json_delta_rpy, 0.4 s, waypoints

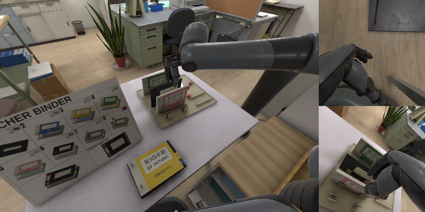R 579 -134 911, -11 -6 -99, 95 30 -12, 23, tips 17 27 124, 25 66 124, 6 67 125, -14 67 121. L -86 325 323, 69 -11 -72, 56 -54 62, 96, tips 17 13 122, 29 -106 123, 6 -107 125, -18 -107 121. Base. Head -8 48. Camera 128 -11 1263, 66 -9 -74, -14 -99 0

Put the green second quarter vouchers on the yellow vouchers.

{"right": {"position": {"x": 149.7, "y": -1.7, "z": -5.1}, "rotation": {"roll": 10.5, "pitch": -20.2, "yaw": 0.6}, "thumb": {"thumb_x": 0.0, "thumb_y": -0.5, "thumb_z": 0.1}, "index": {"index_x": -0.4, "index_y": 0.2, "index_z": 0.0}, "middle": {"middle_x": 0.0, "middle_y": -0.7, "middle_z": -0.6}, "ring": {"ring_x": -0.1, "ring_y": 0.0, "ring_z": 0.0}}, "left": {"position": {"x": 0.2, "y": -0.1, "z": -0.1}, "thumb": {"thumb_x": -0.1, "thumb_y": -0.1, "thumb_z": 0.0}, "index": {"index_x": 0.0, "index_y": 0.1, "index_z": 0.0}, "middle": {"middle_x": 0.0, "middle_y": 0.1, "middle_z": 0.0}}, "head": {"pan": 0.1, "tilt": 0.0}}
